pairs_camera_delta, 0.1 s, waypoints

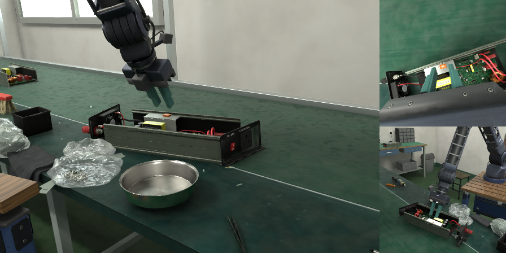R -67 -62 956, 30 66 69, 86 13 -50, 29. Camera 351, -5 -94 -33

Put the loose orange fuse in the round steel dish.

position x=+7 y=+17 z=+17 rotation rx=+0.1 ry=-0.5 rz=-0.2
